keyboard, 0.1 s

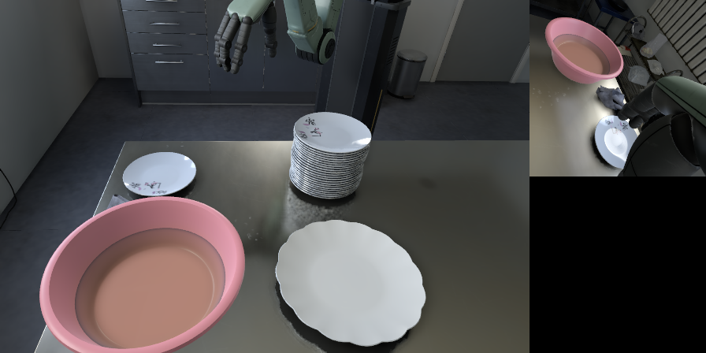R -14 301 817, 0 100 0, -66 0 -75, 115, tips 19 -13 148, 27 125 149, 5 126 150, -16 126 145. Camera 592, 3 62 78, 100 -4 0

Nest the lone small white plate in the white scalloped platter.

-
